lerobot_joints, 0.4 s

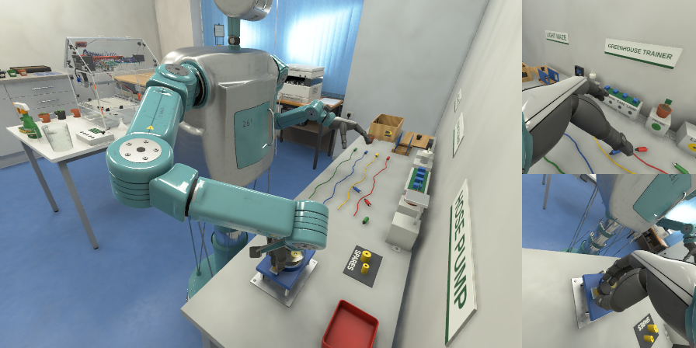R joints 72 55 -85 85 115 -85 -106, 393 -286 111, 0 0 -100, -66 75 0, 32, tips 15 24 124, 24 71 125, 6 71 125. L joints -24 23 20 144 13 -56 79, 396 343 202, 66 -40 -63, -59 -80 -11, 96, tips 15 12 123, 21 -106 124, 4 -106 125. Torso joints 388. Base. Camera 572 -658 575, -46 74 -49, 83 55 4
{"right_j1.pos": 72.2, "right_j2.pos": 54.7, "right_j3.pos": -84.8, "right_j4.pos": 85.4, "right_j5.pos": 114.6, "right_j6.pos": -85.2, "right_j7.pos": -106.0, "right_grip.pos": 34, "right_thumb_x.pos": 14.7, "right_thumb_y.pos": 23.6, "right_thumb_z.pos": 124.2, "right_index_x.pos": 23.6, "right_index_y.pos": 71.0, "right_index_z.pos": 125.3, "right_middle_x.pos": 6.0, "right_middle_y.pos": 70.8, "right_middle_z.pos": 124.9, "left_j1.pos": -24.1, "left_j2.pos": 23.3, "left_j3.pos": 19.7, "left_j4.pos": 143.9, "left_j5.pos": 12.7, "left_j6.pos": -56.5, "left_j7.pos": 79.0, "left_grip.pos": 100, "left_thumb_x.pos": 15.1, "left_thumb_y.pos": 11.9, "left_thumb_z.pos": 123.1, "left_index_x.pos": 21.2, "left_index_y.pos": -105.6, "left_index_z.pos": 124.3, "left_middle_x.pos": 4.1, "left_middle_y.pos": -106.1, "left_middle_z.pos": 125.3, "t1.pos": 388.3, "forward.pos": 0.0, "left.pos": 0.0, "turn_left.pos": 0.0}

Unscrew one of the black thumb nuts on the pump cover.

{"right_j1.pos": 67.8, "right_j2.pos": 71.4, "right_j3.pos": -85.3, "right_j4.pos": 103.7, "right_j5.pos": 111.5, "right_j6.pos": -51.0, "right_j7.pos": -64.2, "right_grip.pos": 34, "right_thumb_x.pos": 15.0, "right_thumb_y.pos": 24.0, "right_thumb_z.pos": 124.3, "right_index_x.pos": 23.6, "right_index_y.pos": 71.1, "right_index_z.pos": 125.3, "right_middle_x.pos": 6.7, "right_middle_y.pos": 70.2, "right_middle_z.pos": 124.8, "left_j1.pos": -24.1, "left_j2.pos": 23.2, "left_j3.pos": 19.7, "left_j4.pos": 143.8, "left_j5.pos": 12.6, "left_j6.pos": -56.4, "left_j7.pos": 79.0, "left_grip.pos": 100, "left_thumb_x.pos": 15.1, "left_thumb_y.pos": 11.9, "left_thumb_z.pos": 123.1, "left_index_x.pos": 21.2, "left_index_y.pos": -105.6, "left_index_z.pos": 124.3, "left_middle_x.pos": 4.1, "left_middle_y.pos": -106.1, "left_middle_z.pos": 125.3, "t1.pos": 388.8, "forward.pos": 0.0, "left.pos": 0.0, "turn_left.pos": 0.0}
